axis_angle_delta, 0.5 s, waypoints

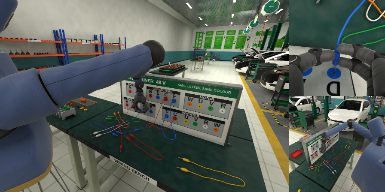R 818 186 110, 10 6 -99, -46 89 0, 4, tips 0 -15 160, 15 10 160, -15 13 161. Base. Camera 257 -688 642, 53 78 -34, 83 -56 1

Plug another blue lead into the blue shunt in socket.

position: 2.5 1.1 0.0; rotation: 0.34 -0.94 0.09 0.2; gripper: 0.0; thumb: 0.0 1.7 -1.0; index: 0.0 -1.2 -0.7; middle: 0.0 -1.5 -0.8
base: 0.0 0.0 0.0
